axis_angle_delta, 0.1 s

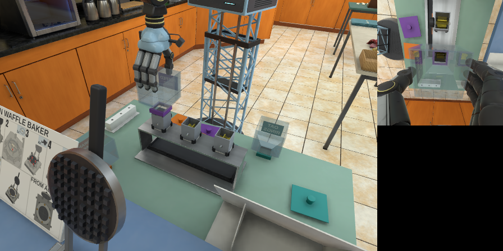R 648 198 374, 0 -1 -100, 96 27 0, 115, tips 0 -70 177, 30 68 179, 0 68 178, -30 68 178. Camera 1123 800 732, -58 -54 -61, -69 72 2

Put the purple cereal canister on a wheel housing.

position: -0.1 0.0 -0.1; gripper: 10.0; thumb: 0.0 2.1 0.1; index: 0.0 -1.2 0.1; middle: 0.0 -1.2 0.1; ring: 0.0 -1.2 0.1
